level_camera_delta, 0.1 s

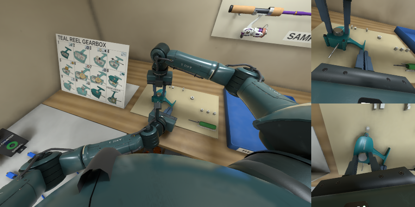R 19 418 439, 0 100 0, 99 0 -11, 33. L 69 451 355, 43 34 84, 89 0 -45, 2. Base. Head -20 49. Camera 479, 0 75 66, 100 0 0

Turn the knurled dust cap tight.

R501500501500442500500 L500500500500500500501 B500500500
